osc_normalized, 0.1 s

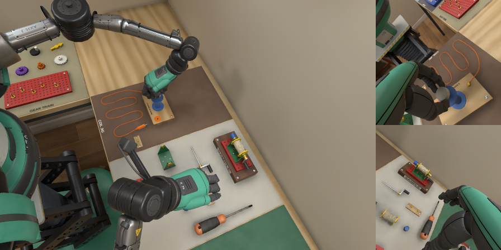R 421 -263 229, 0 0 -100, 100 0 0, 96, tips 15 -12 123, 21 106 124, 4 106 125, -13 107 122, -28 104 102. L 505 119 103, 0 0 -100, 99 -16 0, 23, tips 18 -28 124, 24 -67 126, 5 -65 124, -10 -43 56, -22 -42 51. Base. Camera 331 -373 785, 27 42 -87, 89 -45 6

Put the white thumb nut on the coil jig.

[0.000, 0.000, 0.000, 0.000, 0.000, 0.000, -1.00, 0.000, 0.000, 0.000, 0.000, 0.000, 0.000, 0.000, 0.000, 0.000, 0.000, 0.000, 0.000, 0.000, 0.000, 0.000, -0.002, 0.004, 0.001, -0.004, 0.009, -0.008, 0.47, 0.004, 0.011, 0.001, 0.005, -0.008, 0.002, 0.000, -0.009, -0.003, 0.000, 0.000, 0.000, 0.000, 0.000, 0.000, 0.000, 0.000, 0.000]
